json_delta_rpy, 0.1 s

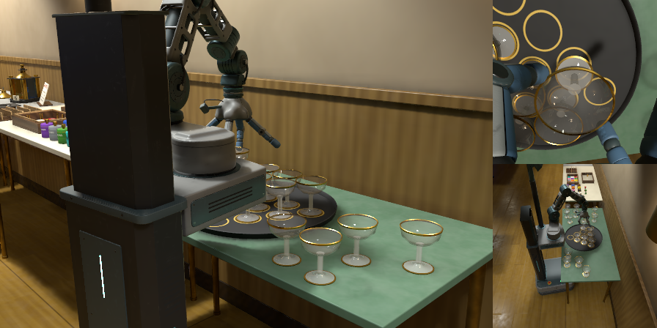R 437 232 866, 0 0 -100, 91 41 0, 84, tips 0 -51 157, 130 0 132, 0 51 158, -130 0 132. Base. Camera -729 -753 1227, 75 61 -26, 62 -78 -2

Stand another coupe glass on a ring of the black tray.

{"arm": {"position": {"x": -0.2, "y": -0.1, "z": -12.1}, "grip": 0.43}}
